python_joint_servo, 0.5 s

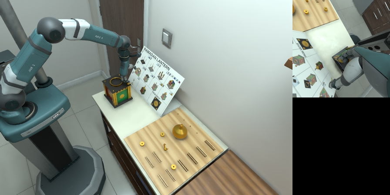R joints -78 42 80 58 165, 187 596 206, -3 60 -80, 4 -80 -60, 79, tips 15 0 124, 24 93 125, 7 94 126. Torso joints 738. Base. Camera 826 -14 943, -43 52 -73, 75 66 3
arm.servo_j([-1.370, 0.733, 1.403, 1.009, 2.885])
arm.gripper.move(0.079)
arm.move_thumb(0.015, 0.000, 0.124)
arm.move_index(0.024, 0.093, 0.125)
arm.move_middle(0.007, 0.094, 0.126)
torso.move(0.738)
base.move(0.000, 0.000, 0.000)

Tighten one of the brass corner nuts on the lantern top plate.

arm.servo_j([-1.363, 0.696, 1.442, 0.999, 2.408])
arm.gripper.move(0.081)
arm.move_index(0.024, 0.096, 0.124)
arm.move_middle(0.007, 0.094, 0.125)
